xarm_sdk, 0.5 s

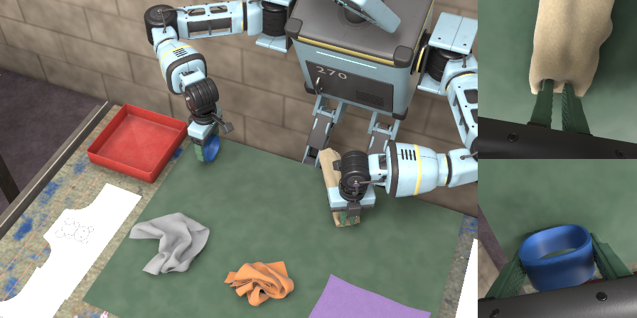R 444 -295 909, 0 0 -100, 100 -1 0, 73. L 491 144 871, -2 1 -100, -50 86 2, 12. Base. Camera 1405 322 2158, -58 -31 -75, -44 90 -3
right.set_servo_cartesian([443.8, -294.9, 908.8, -179.7, -0.2, 89.2])
right.set_gripper_position(562)
left.set_servo_cartesian([491.3, 144.5, 870.9, 179.1, -0.6, -149.7])
left.set_gripper_position(93)
base.move(0.0, 0.0, 0.0)

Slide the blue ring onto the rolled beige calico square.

right.set_servo_cartesian([381.7, -230.3, 919.7, -179.2, 0.0, 75.3])
right.set_gripper_position(525)
left.set_servo_cartesian([491.3, 144.5, 870.8, 179.1, -0.6, -149.7])
base.move(0.0, -0.1, 0.0)
